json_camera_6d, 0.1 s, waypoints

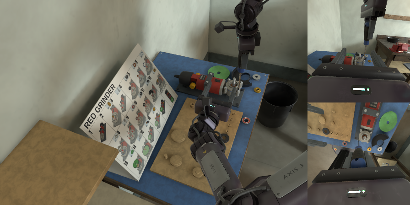R 321 -146 975, 17 65 74, 14 -76 64, 33. L 235 -50 947, 43 -72 55, 90 26 -36, 75. Base. Camera 898, -12 -65 -75
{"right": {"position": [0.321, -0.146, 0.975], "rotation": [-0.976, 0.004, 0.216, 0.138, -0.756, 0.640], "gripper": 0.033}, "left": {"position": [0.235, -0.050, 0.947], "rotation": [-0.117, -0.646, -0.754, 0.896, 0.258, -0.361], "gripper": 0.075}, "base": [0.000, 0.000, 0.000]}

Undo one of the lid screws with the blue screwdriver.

{"right": {"position": [0.320, -0.145, 0.977], "rotation": [-0.673, 0.633, -0.383, -0.723, -0.453, 0.522], "gripper": 0.000}, "left": {"position": [0.235, -0.050, 0.947], "rotation": [-0.115, -0.652, -0.749, 0.895, 0.259, -0.363], "gripper": 0.075}, "base": [0.001, 0.000, 0.000]}
